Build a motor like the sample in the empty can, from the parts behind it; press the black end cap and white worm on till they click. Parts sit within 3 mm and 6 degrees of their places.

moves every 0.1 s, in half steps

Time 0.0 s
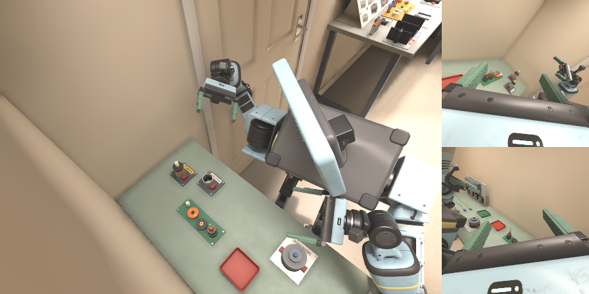C555 R483657389492507401410456505110e504719480 L532671312404507526520455587110e614726258

hold
B500501494
B500502479
B500503462
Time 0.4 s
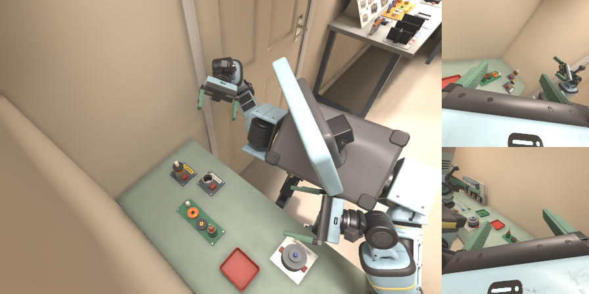C555 R483657393488507401411456508110e507719482 L530671314405507529524455586110e611726257

B500504453
B500504454
B500503467
B500501485
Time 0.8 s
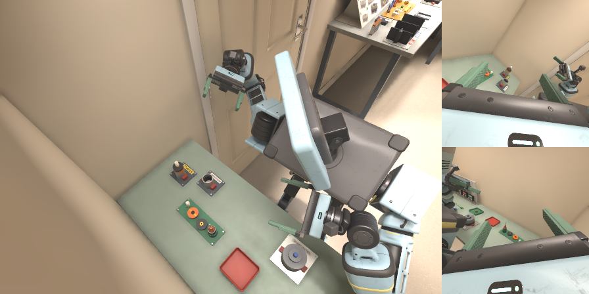C555 R486657404476507403412456518110e521719490 L523671320409507540533455583110e596726255

B500500497
B500500499
B500500497
B500501494
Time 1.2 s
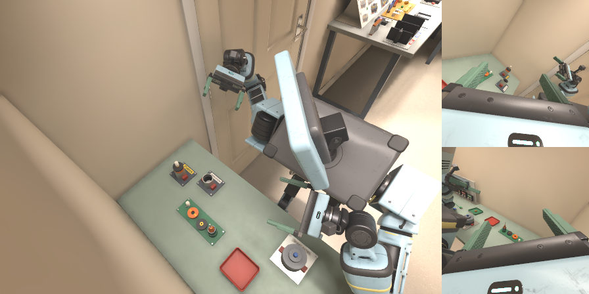C555 R487657405475507403412456519110e523719491 L522671321409507541534455583110e594726254

B500501493
B500501491
B500501490
B500501488
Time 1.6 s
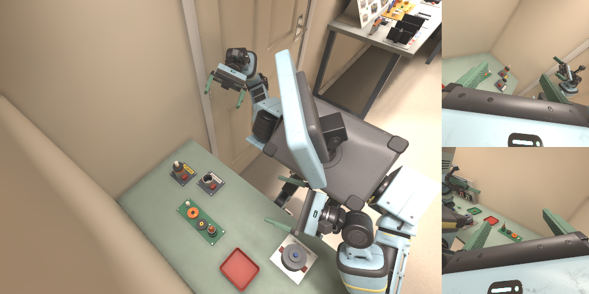C555 R487657408473507404413456522110e526719492 L521671322410507544537455582110e591726254

B500501487
B500501486
B500501485
B500501484
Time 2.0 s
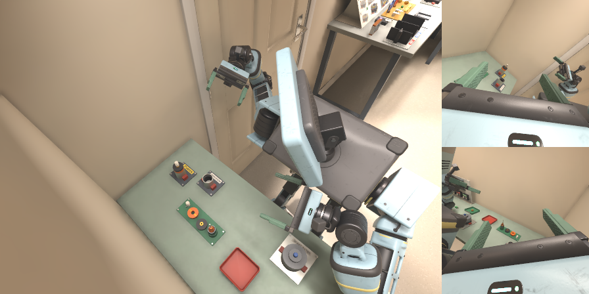C555 R489657412468507405414456526110e531719495 L519671325412507548540455580110e586726254

B500502483
B500502483
B500502483
B500501483
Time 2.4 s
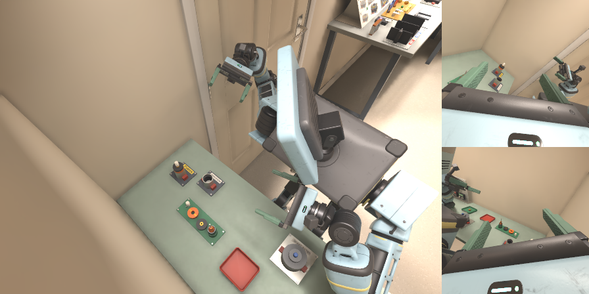C555 R491657416464507407415456530110e537719497 L517671328415507552544455578110e580726253

B500501483
B500501483
B500502483
B500502484
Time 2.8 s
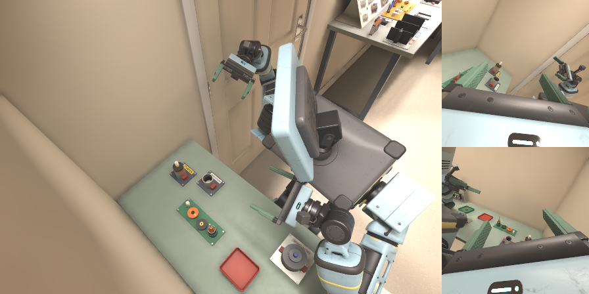C555 R493657421459507409417456535110e544719499 L514671332418507557548455575110e574726254

B500501484
B500501485
B500501486
B500501487
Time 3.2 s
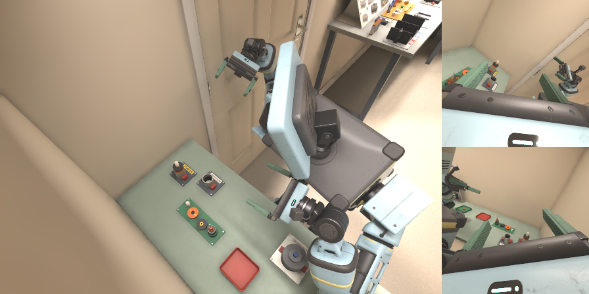C555 R496657425455507411419456538110e549719501 L512671335420507560552455573110e568726254

B500501489
B500501490
B500501491
B500501492
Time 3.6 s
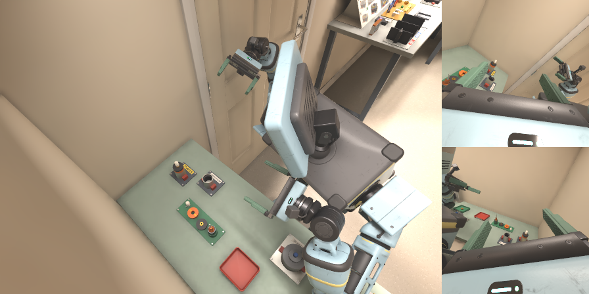C555 R497657427452507413420456541110e553719501 L511671337422507563554455572110e564726255

B500501494
B500500496
hold
hold
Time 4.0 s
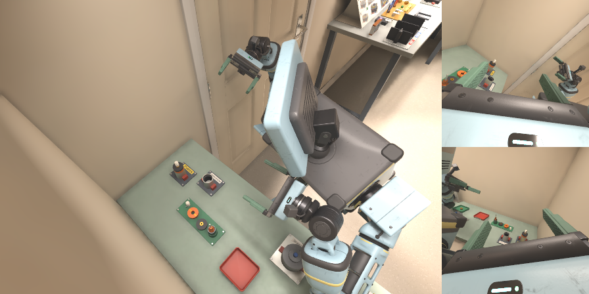C555 R498657428451507413420456542110e555719502 L511671337423507563555455571110e563726255

B500500499
B500501497
B500501495
B500501494
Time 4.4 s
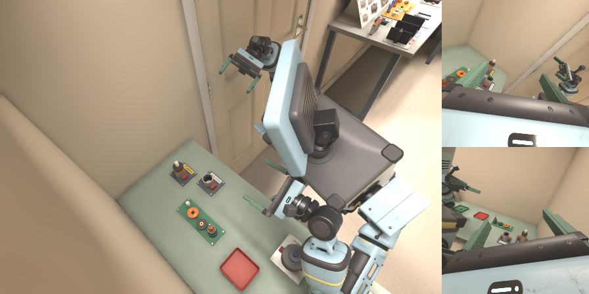C555 R498657429450507413421456542110e556719502 L510671338423507564555455571110e562726255

B500500494
B500500493
B500501492
B500501492
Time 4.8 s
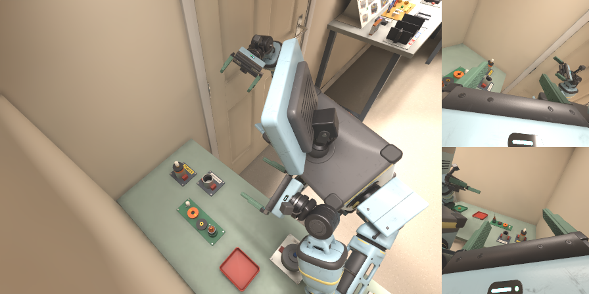C555 R500657431448507415422456544110e559719502 L509671340425507566557455569110e559726255

B500501492
B500500493
B500500494
B500500495
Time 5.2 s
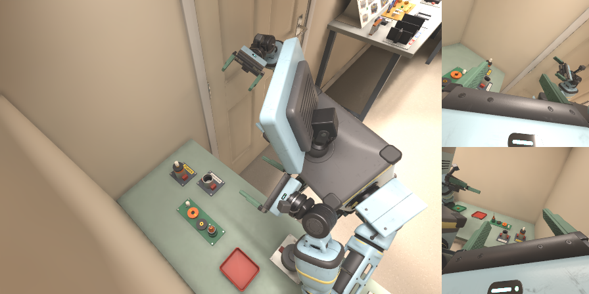C555 R501657433446507416423456546110e562719503 L509671341426507567558455568110e556726256

hold
B500501499
hold
hold
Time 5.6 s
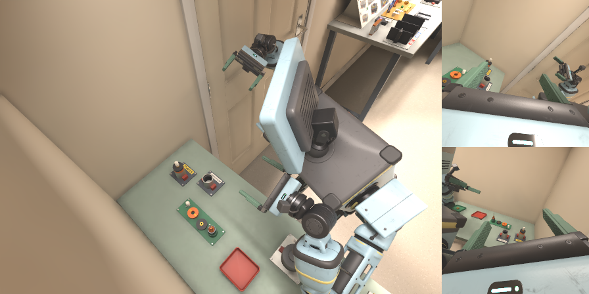C555 R501657432446507416423456546110e563719503 L509671341427507568558455568110e556726256

hold
hold
R500496500 L500496500
R502486499e501488502 L502484499e495492510
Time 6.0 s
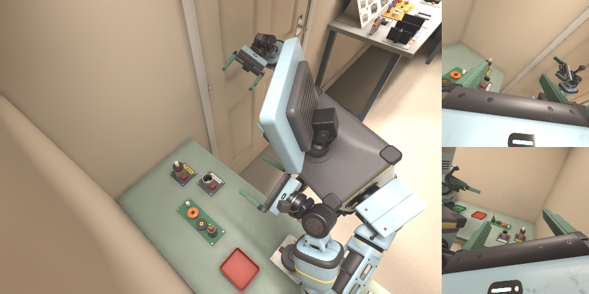C555 R501656432446507416423456546110e562719503 L509670341427507568558455568110e556726256

R503472501e501474502 L503470501e494482515
R501460502e501462504 L501460502e498470513
R501452502e500452506 L500452500498500501500e497460511
R503446501499500503500e498448507 L502444499e495452510
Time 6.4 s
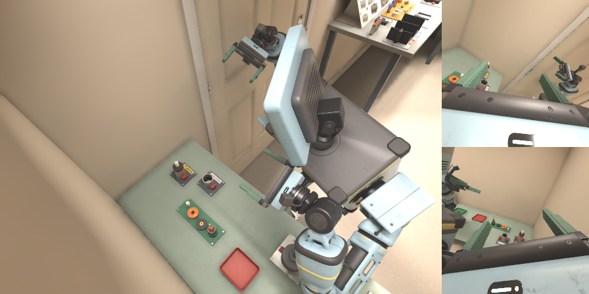C555 R502646433446506416423456546110e562710504 L509660341427507568559456568110e555719259

R503448501e498450507 L503448501e499454509
R500454500e500454506 L501456502e504460507
R500456500e500454506 L500454500501500502500e508460506
R502458499e502454506 L500456500e510460505
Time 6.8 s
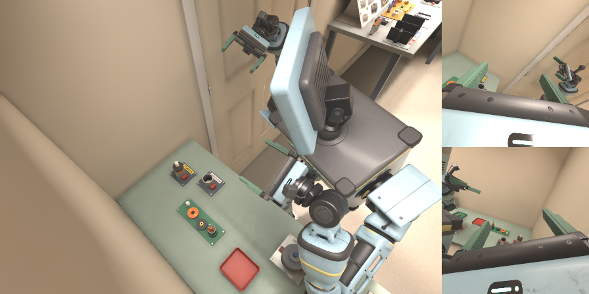C555 R502636433446505416423455546110e562699506 L509649342427506568559457568110e555709260

R503458501e504456507 L500460500e510462505
R501462502e504458507 L500462500e511464507
R500462500e504458507 L503460501e513464506
R499462498e505456509 L501462502e517464507
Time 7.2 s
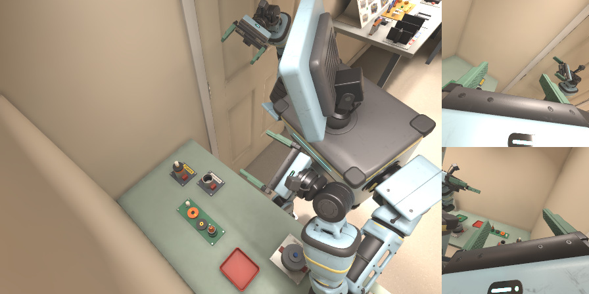C555 R502627433446505416423455546110e563690507 L510640342427506568559457568110e557701262

R499462498e508454510 L497464499e522466508
R497470499e513456508 L497472497501500497500e528472509
R495484497501500497500e515464508 L497486497e528486509
R495496497e509480503 L495500497
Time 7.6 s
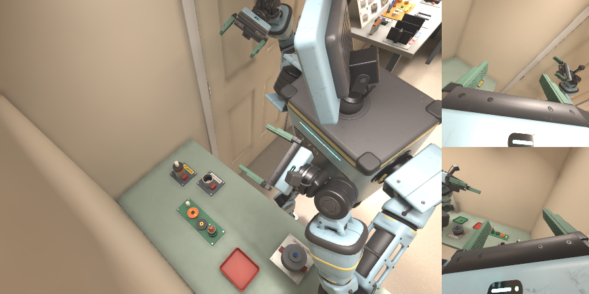C555 R502621433446506416423456546110e565680509 L509635341427506568559456568110e563695264

R495502497
hold
L503494501500500500500
R503498501
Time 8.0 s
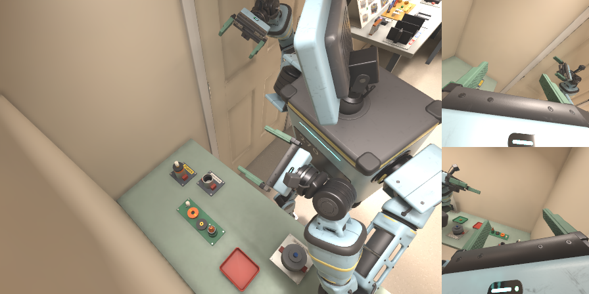C555 R501622432446506416423456546110e565680509 L509636341427507568559455568110e563696264

L497502499497498499495
L484516491489496493500
L469536483484492489491
L456560477480490486500
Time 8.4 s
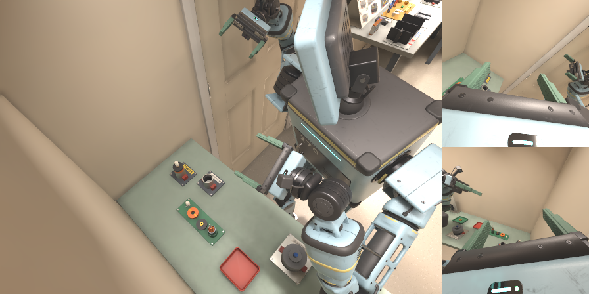C555 R501622433446506416423456546110e565680509 L504642339425517564553458574100e564694262

L449576473477490482495
L448584471475490481500
L451588472475490483496
L455592473475488481500
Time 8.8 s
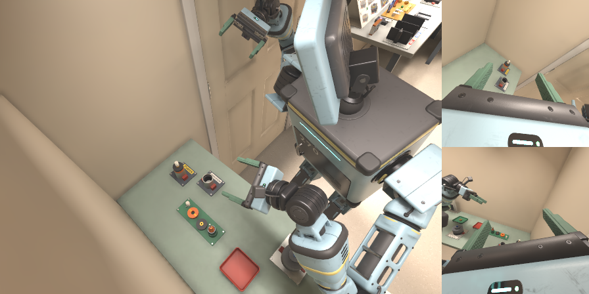C555 R501622432446506416423456546110e566680509 L494658333424536554543465583091e566695261

L455596473474488479495
L457594472472490480500
L459596474473490482495
R500500500 L462594475475490481500
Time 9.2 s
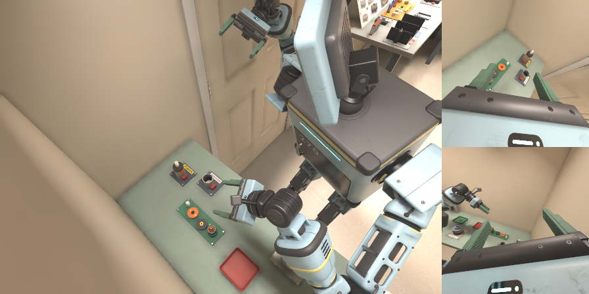C555 R501622433446506416423456546110e566680509 L484682327428558537531479593081e566696261

L465596476476490479500
L465596476477492480500
L465596478477492480500
L470592480477492482500
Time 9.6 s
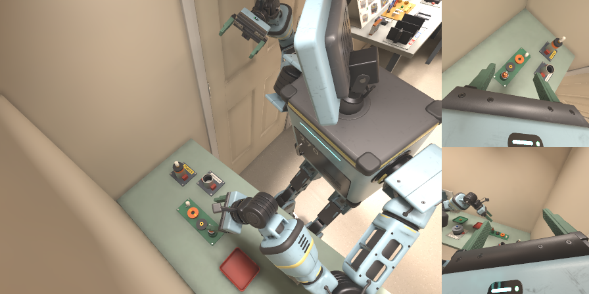C555 R501622432446506416423456546110e566680509 L476704322436574521523492597081e563697264

L477582482480494484500
L483562487485496488500
L489540491494496494500
L494520496497498499500
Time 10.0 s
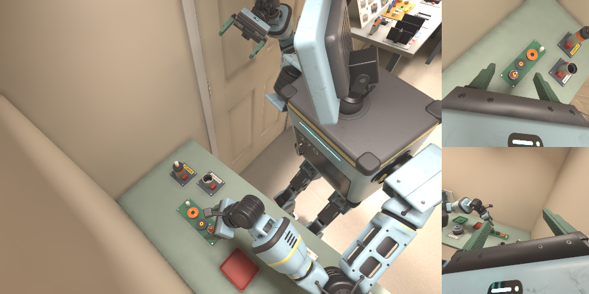C555 R501622433446506416423456546110e566680509 L473716319442580512519500598081e561698267

hold
hold
hold
L501502502500500500471
L494516508
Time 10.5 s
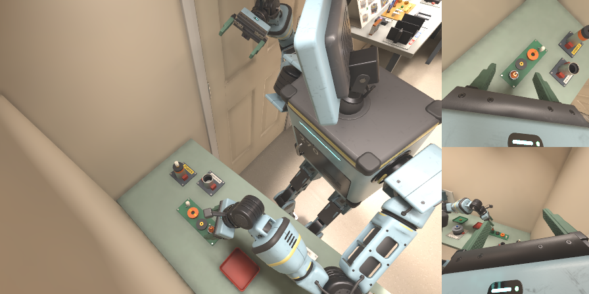C555 R501622433446506416423456546110e566680509 L473717319441580512520500598071e561699267

L488534515500500500462
L489548512
L496552506500500500477
L501548502
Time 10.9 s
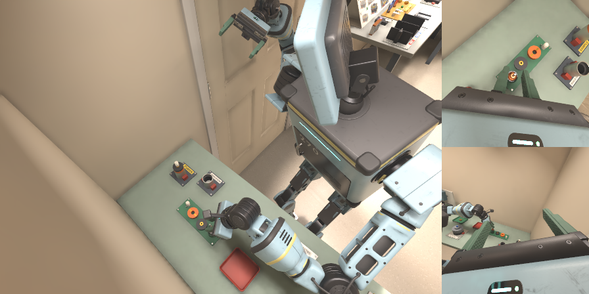C555 R501622433446506416423456546110e566680509 L471727322442580512520500598027e562703270

L500536500
L500526500
L500518500
L499510498
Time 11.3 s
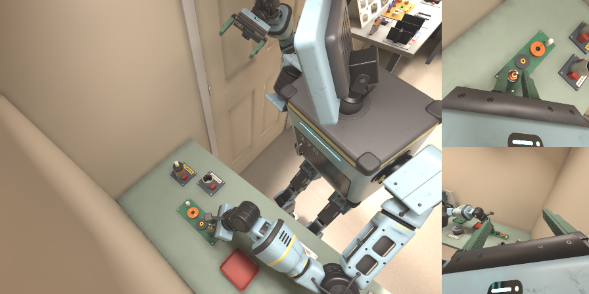C555 R501622433446506416423456546110e566680509 L471732322441580512520500598027e563706271

hold
L500500500
L500500500500500500473
hold
hold
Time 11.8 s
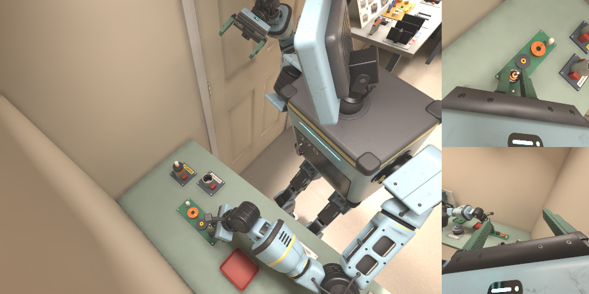C555 R501622433446506416423456546110e566680509 L471733322441580512520500598013e564706271

hold
hold
hold
L500478500
L499458504
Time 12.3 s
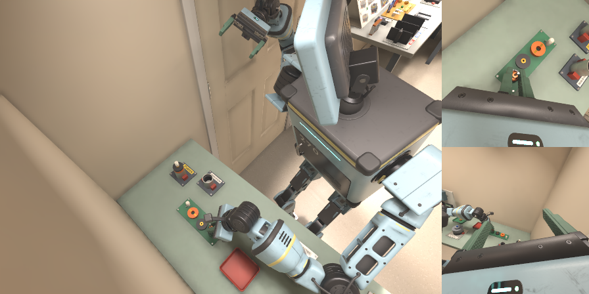C555 R501622432446506416423456546110e565680509 L471731322442580512520500598013e563705270

L497444528
L495446554
L492456577
L490472590
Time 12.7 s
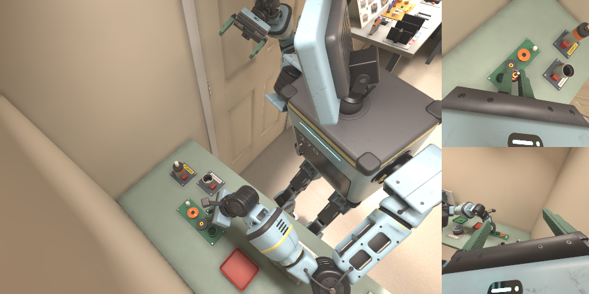C555 R501622432446506416423456546110e566680509 L470720332441580512520500598013e555701276

L491482598
L491486598
L492490596
L492494596
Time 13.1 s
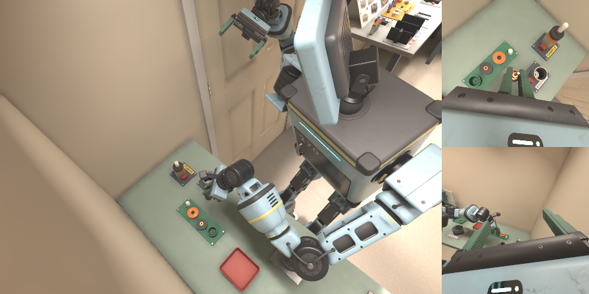C555 R501622433446506416423456546110e566680509 L468717353441580512519500598013e545699290

L491494592
L492496583e472478560
L494496563e477468537
L498498543e481468519
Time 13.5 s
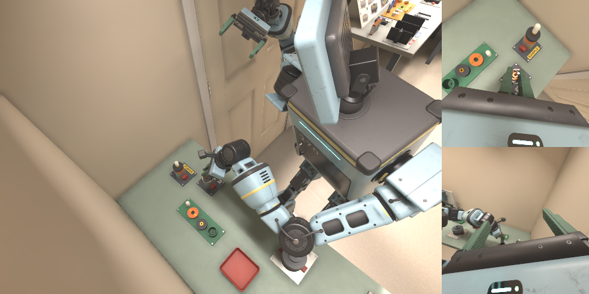C555 R501622433446506416423456546110e566680509 L466716371441580511519500598013e539694303

L498500520e490480508
L499500504
hold
hold
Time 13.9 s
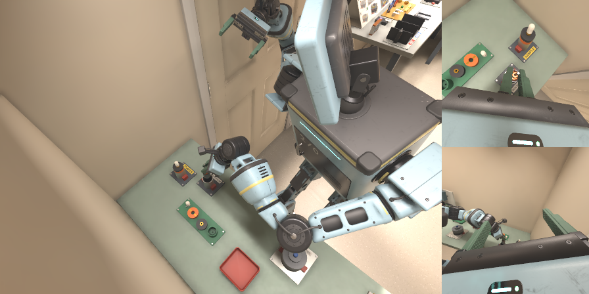C555 R501622433446506416423456546110e566680509 L466717373441580512520500598013e538692304

L502506499
L502514499
L501526497
L499534498
